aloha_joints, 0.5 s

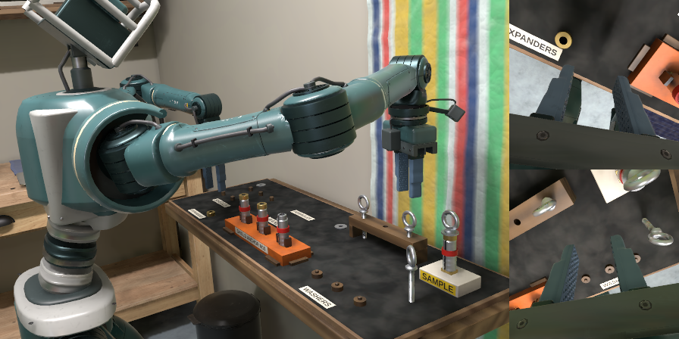R joints 108 54 -101 82 -80 95 -138, 512 -353 188, 0 0 -100, -26 -97 0, 34. L joints 102 52 -101 128 -85 84 -90, 351 176 108, 0 0 -100, 25 -97 0, 41. Torso joints 382. Base. Camera -151 -1025 484, 44 86 -25, 88 -48 -8
[1.778, 0.900, -1.768, 2.226, -1.492, 1.465, -1.578, 0.38, 1.891, 0.949, -1.769, 1.428, -1.397, 1.664, -2.408, 0.31, 0.382, 0.000, 0.000, 0.000]

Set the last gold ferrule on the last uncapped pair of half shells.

[1.666, 1.042, -1.849, 2.239, -1.657, 1.384, -1.689, 0.38, 1.891, 0.949, -1.769, 1.428, -1.397, 1.664, -2.409, 0.31, 0.382, 0.000, 0.000, 0.000]
